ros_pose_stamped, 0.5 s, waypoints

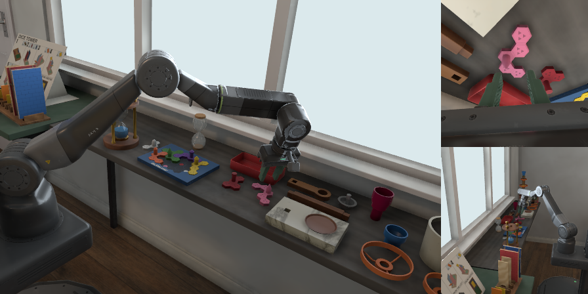R 556 -478 79, 21 28 -94, -80 60 0, 36. Base. Camera -320 -842 604, 77 48 -43, 57 -82 9
pose: {position: {x: 0.5563, y: -0.4779, z: 0.0788}, orientation: {x: -0.439, y: 0.881, z: 0.081, w: 0.159}}
gripper: {position: 0.0360}
base: {forward: 0.0000, left: 0.0000, turn_left: 0.000}

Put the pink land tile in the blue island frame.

pose: {position: {x: 0.5621, y: -0.4943, z: 0.0627}, orientation: {x: -0.456, y: 0.873, z: 0.081, w: 0.154}}
